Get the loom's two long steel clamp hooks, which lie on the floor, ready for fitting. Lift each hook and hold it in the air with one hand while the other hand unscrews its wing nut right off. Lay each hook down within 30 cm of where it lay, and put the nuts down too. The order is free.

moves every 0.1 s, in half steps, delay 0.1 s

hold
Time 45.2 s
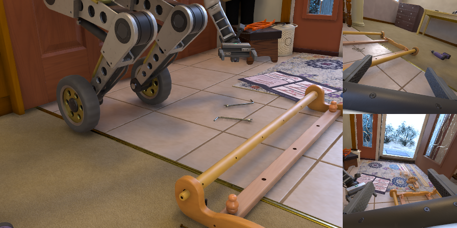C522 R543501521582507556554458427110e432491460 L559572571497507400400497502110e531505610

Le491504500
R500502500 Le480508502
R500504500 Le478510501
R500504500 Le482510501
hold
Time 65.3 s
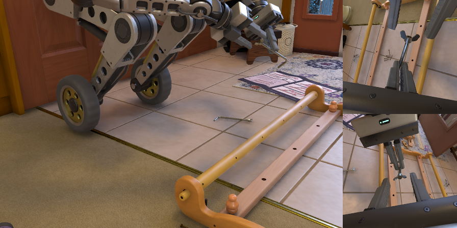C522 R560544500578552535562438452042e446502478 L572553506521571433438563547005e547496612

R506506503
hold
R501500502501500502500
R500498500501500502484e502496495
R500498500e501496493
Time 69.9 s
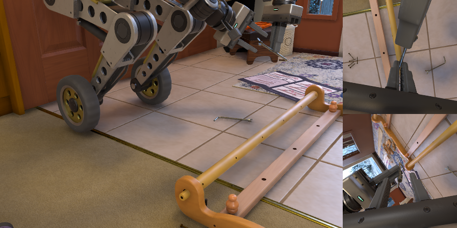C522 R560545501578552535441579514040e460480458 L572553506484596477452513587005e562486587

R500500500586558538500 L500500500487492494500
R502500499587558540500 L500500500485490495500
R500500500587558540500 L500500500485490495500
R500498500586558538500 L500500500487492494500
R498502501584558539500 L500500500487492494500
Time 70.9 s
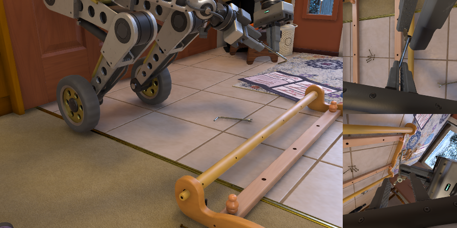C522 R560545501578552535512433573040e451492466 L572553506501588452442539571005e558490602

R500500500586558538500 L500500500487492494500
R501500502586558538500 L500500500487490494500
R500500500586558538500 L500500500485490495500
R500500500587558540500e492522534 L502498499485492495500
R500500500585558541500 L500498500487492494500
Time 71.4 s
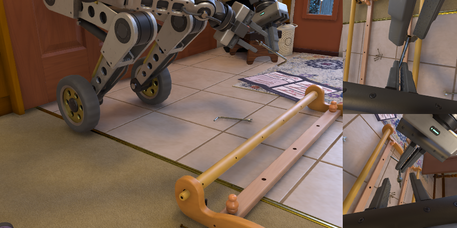C522 R560545501578552535559421486040e447501476 L572553506510581442439551561005e555491607

R502500499584558539500 L500500500487490494500
R500500500586560538500e495512524 L500500500487490494500
R500500500587560540500e498504505 L500500500487492494500
R500500500581554537500e500500500 L500500500488492495500
R500500500551534521500 L500500500492494498500
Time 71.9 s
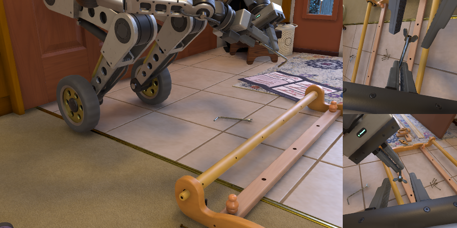C522 R560545501578552535544494411040e447503481 L572553506520572434437561548005e549495611

R500500500518514508500
hold
R500500500500500500486
R500500500
hold
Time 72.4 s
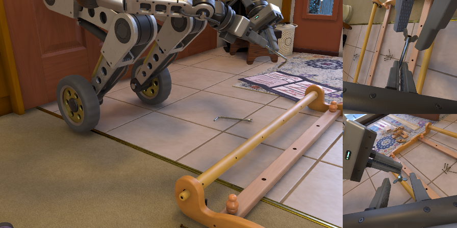C522 R560545501578552535539503408028e446504482 L572553506521571433437562546005e548496612

hold
R500500500494496497497
R500500500463474484500e504488475 L499500498505504502500
R500500500431452468500 L499500498510508506500
R500498500416444462500 L498500501513510506500
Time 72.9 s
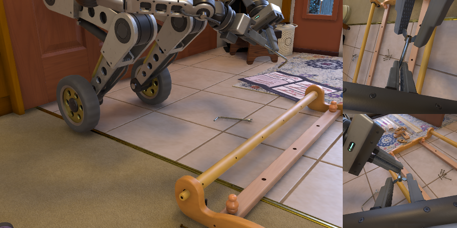C522 R560545501578552535553475419028e447501477 L572553506518574435437559550005e551494610

R501500502414442462500 L498500501513510506500
R501500502413440460500e514470460 L500500500513508506500
R500500500413440460500 L500500500513508506500
R500498500414442462500e518466462 L500498500515508505500
R500500500414442462500 L500500500515508505500
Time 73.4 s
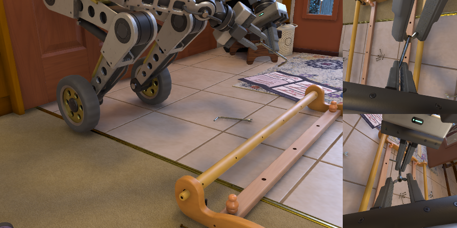C522 R560545501578552535556417500028e450494467 L572553506508582444439549563005e556491606

R500500500413442460500 L500500500513508506500
R500500500413442460500 L500500500513508506500e519486480
R500500500414440462500 L500500500513510506500
R500500500414440462500 L500500500513510506500
R500500500414442462500 L500500500513508506500
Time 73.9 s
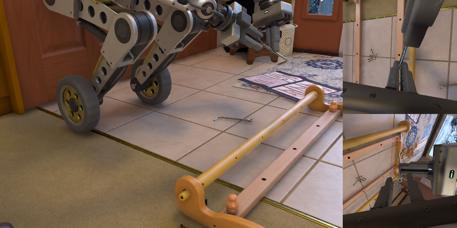C522 R560545501578552535502442581028e457484460 L572553506499589455443537573005e560488600

R498500501414442462500 L500498500513508506500
R498500501414442462500 L500498500513510506500
R500500500414442462500 L500498500513510506500
R500500500414442462500 L500500500513508506500
R500500500414442462500 L500500500513508506500
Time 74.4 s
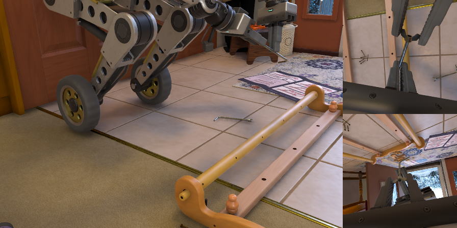C522 R560545501578552535444534575028e459480458 L572553506490594468448522582005e562486593

R500500500414442462500 L500500500513508506500
R500500500416442461500 L500498500513508506500
R500500500416442461500 L500500500513508506500
R500500500414442462500 L500500500513510506500
R500500500413442460500 L500500500513510506500
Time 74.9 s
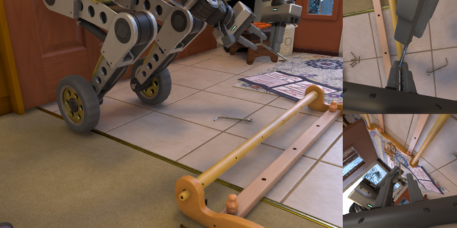C522 R560545501578553535444583499028e461478457 L572553506483596480454510588005e563484585

R500498500415442459500 L500498500513508506500
R500500500416442461500 L498500501513508506500
R500500500420446465500 L500498500512508505500
R500500500450466478500 L500500500506506503500
R500500500483488491500
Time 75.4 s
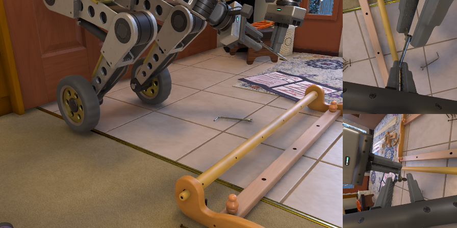C522 R560544501578552535489566425028e462476457 L572553506477597492460498592005e563483577

R500500500 L500500500500500500500
hold
R500500500500500500512
hold
hold
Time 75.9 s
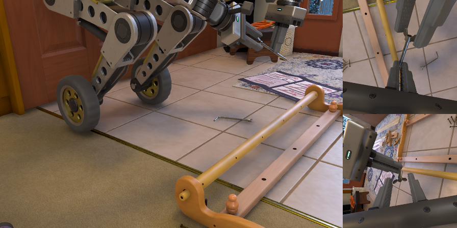C522 R560545501578552535490565425040e462477457 L572553506477597492460498592005e563483577

hold
R500500500506504503500
R500500500537524516500 L500500500495496498500
R500500500569546532500 L500500500490492494500
R500500500584558539500 L500500500487490494500
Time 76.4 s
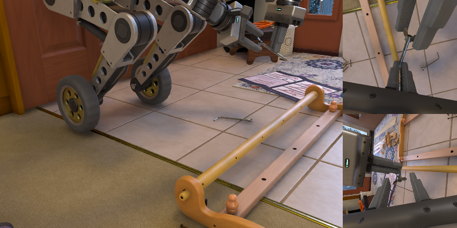C522 R560545501578552535470580448040e462477457 L572553506479597487457503590005e563483580

R500498500586558538500 L500500500485492495500
R498500501586558538500 L500500500485492495500
R500500500587558540500 L500500500487490494500
R500500500585558541500 L502500499487490494500
R500500500584558539500 L500500500487492494500
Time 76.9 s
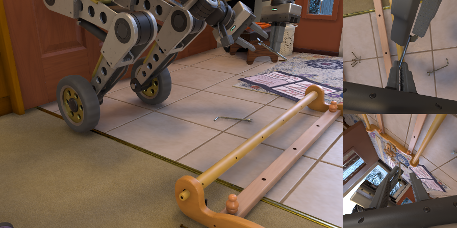C522 R560544501578553535437565542040e461478457 L572553506486595474450516585005e563485589

R500500500586558538500 L500500500487492494500
R500502500586558538500 L498500501485490495500e500500528
R501500497586558538500 L500500500485490495500
R500500500587558540500 L500500500487492494500
R500500500585558541500 L500500500487492494500
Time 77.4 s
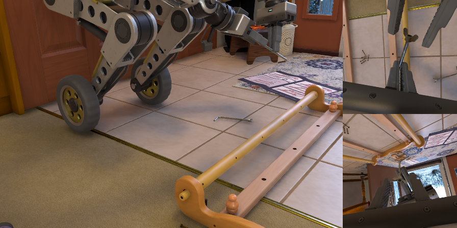C522 R560545501578552535468485594040e458481458 L572553506495592461445530578005e562486596

R500500500584558539500 L500498500487492494500
R500500500586558538500 L500500500485490495500
R500500500586558538500 L502500499485490495500
R500500500586558538500 L500500500487492494500
R498500501586558538500e476536527 L500500500487492494500
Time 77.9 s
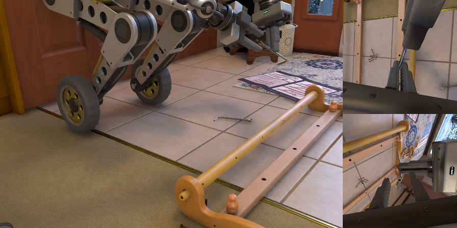C522 R560545501578552535531420552040e453489463 L572553506503586449441543569005e559488603

R500500500586558538500 L500500500487490494500
R500500500586558538500 L500500500487490494500
R500500500586558538500 L500500500485492495500
R501500502584558539500 L500500500485492495500
R500500500584558539500e489526534 L500498500487492494500
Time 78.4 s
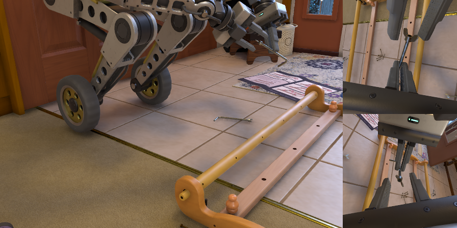C522 R560544501578552535563434459040e448498472 L572553506513579439438554557005e555491608

R500500500587558540500 L499498498487490494500
R502500499587558540500 L500500500487490494500
R500502500581556537500 L500500500488492495500
R500500500550536522500 L500500500492496498500
R501500502518512508500
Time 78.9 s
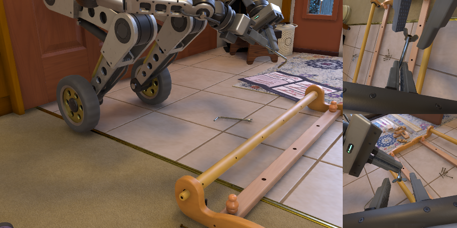C522 R560544501578552535539503408040e446504482 L572553506521571433437562546005e550495611

hold
R500500500500500500486
hold
hold
hold
R500500500494496497497
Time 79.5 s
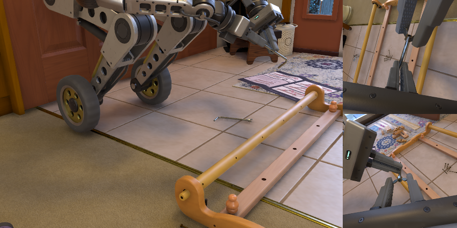C522 R560545501578552535539504408028e446504482 L572553506521571433437562546005e550495612

R500500500462476482500e502490476 L500500500505502502500
R500498500431454468500 L500500500511506503500
R500498500416442462500 L500500500512508505500e529480486
R500498500414440462500 L500502500513508506500
R500500500413442460500 L500502500513508506500
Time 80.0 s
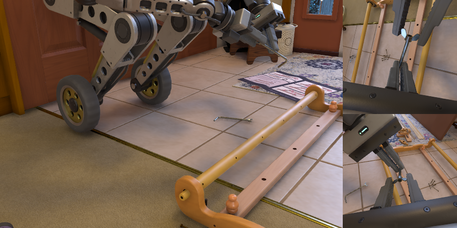C522 R560545501578552535561451438028e448499473 L572553506516576437438557553005e555491609

R500500500413442460500 L500500500512508505500
R500498500414440462500 L500500500512508505500
R500498500414440462500e521462460 L500500500513508506500
R500500500413442460500 L500500500513508506500
R500500500413442460500 L500500500512508505500
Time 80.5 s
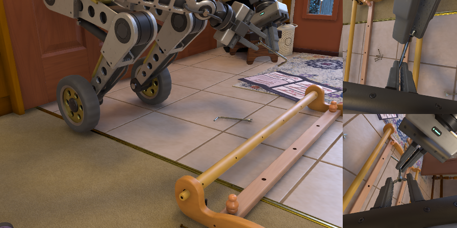C522 R560545501578552535544415529028e452491464 L572553506506584446440547565005e559488604

R497500499414442462500 L500500500512508505500
R497498499414442462500 L500500500513508506500
R500500500414440462500 L500500500513508506500
R500500500414440462500 L503500501512508505500
R497500499414442462500 L500500500512508505500
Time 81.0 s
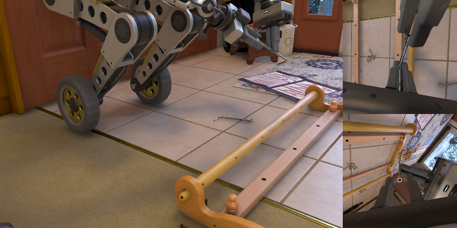C522 R560544501578552535476473593028e458482459 L572553506498590457443534575005e562486599

R498500501414442462500 L500500500512508505500
R500500500414442462500 L502498499513508506500
R500498500416442461500 L503498501513508506500
R497500499416442461500 L500500500512508505500
R497500499414442462500 L500500500512508505500
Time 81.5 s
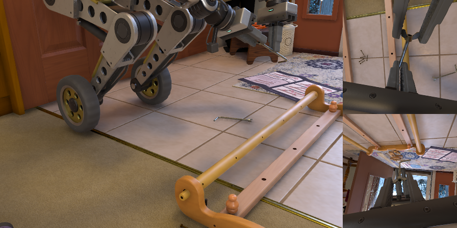C522 R560544501578552535439549562028e460479457 L572553506490594467448523582005e563485592

R500500500414442462500 L501500502512508505500
R500500500414442462500 L501500502512508505500
R499500498414442462500 L500500500513508506500
R499500498414442462500 L500500500513508506500
R500498500416442461500 L501500502512508505500
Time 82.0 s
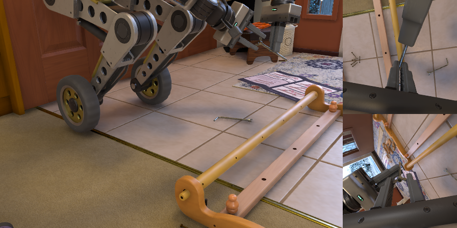C522 R560545501578553535456585470028e462477457 L572553506483596479453511588005e564483584

R500500500416442461500 L500500500512508505500
R500498500413442460500 L500500500512508505500
R500498500419446463500 L500500500510508506500
R500498500450466478500 L500500500506506503500
R500500500483488491500
